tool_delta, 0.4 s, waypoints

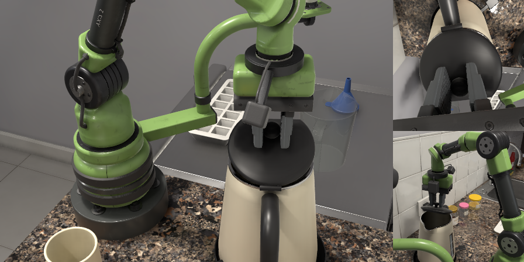R 76 391 539, 0 100 1, -99 0 12, 23. Camera 663, -3 58 81, 100 6 0

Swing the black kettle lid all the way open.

R546500476500501500478
